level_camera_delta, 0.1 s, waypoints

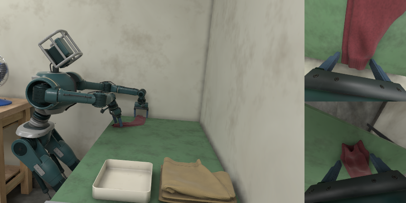R -217 528 1735, 28 94 19, -54 -1 84, 87. L -60 529 1988, 1 98 20, -100 0 4, 91. Base. Camera 551, 1 20 98, 100 -7 0

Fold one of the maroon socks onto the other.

R500500500500499500511 L500500500501500500506 B500500500
